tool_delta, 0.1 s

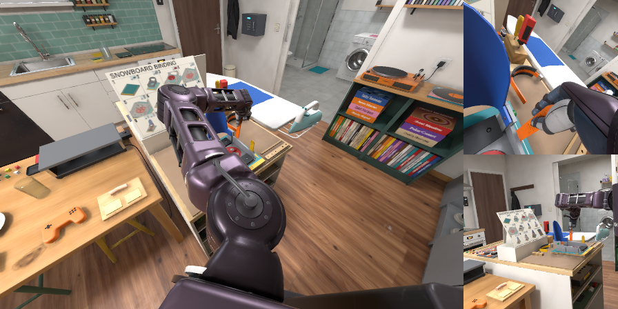R 33 444 636, -16 99 4, 35 1 94, 0, tips 13 33 105, 20 46 105, 5 43 106, -8 36 48, -19 35 44. Base. Head -78 46. Camera 607, 0 72 69, 100 0 0

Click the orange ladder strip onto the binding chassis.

R501498500500500500501t498508498i499494497m500496499r500499500l500500500 B500500500
